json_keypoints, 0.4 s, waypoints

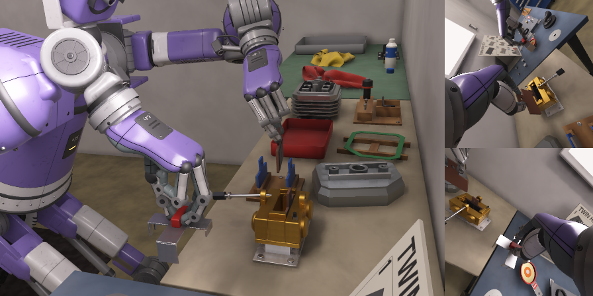R 454 -358 148, 0 0 -100, 100 -4 0, 7, tips 15 36 124, 24 58 125, 6 58 125, -10 43 56. L 541 -127 177, 36 2 -93, -4 100 0, 8, tips 15 -31 124, 15 -65 125, 6 -44 64, -10 -42 57. Base. Camera 664 -815 431, -28 88 -37, 96 28 -7
{"right": {"points": [453.7, -358.3, 268.4, 440.0, -357.6, 148.4, 467.3, -358.7, 148.4], "thumb": [15.1, 35.8, 124.1], "index": [23.6, 57.9, 125.0], "middle": [6.3, 58.4, 125.4], "ring": [-9.9, 43.1, 55.7]}, "left": {"points": [497.9, -129.0, 288.5, 540.4, -112.6, 176.6, 541.7, -140.8, 176.6], "thumb": [15.5, -31.0, 123.6], "index": [15.1, -64.5, 124.8], "middle": [6.1, -44.0, 64.5], "ring": [-9.9, -41.6, 57.2]}, "base": [0.0, 0.0, 0.000]}

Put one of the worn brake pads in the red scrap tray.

{"right": {"points": [453.9, -357.3, 269.3, 443.6, -357.0, 149.3, 463.5, -358.0, 149.2], "thumb": [15.8, 49.4, 119.4], "index": [22.7, 51.9, 123.0], "middle": [5.7, 50.7, 121.7], "ring": [-9.9, 42.3, 56.4]}, "left": {"points": [489.1, -15.0, 287.4, 529.9, 7.4, 176.4, 535.0, -12.0, 176.1], "thumb": [17.1, -47.0, 118.2], "index": [17.7, -48.6, 119.5], "middle": [6.1, -44.0, 62.8], "ring": [-9.9, -42.3, 55.9]}, "base": [-0.5, 0.0, 0.000]}
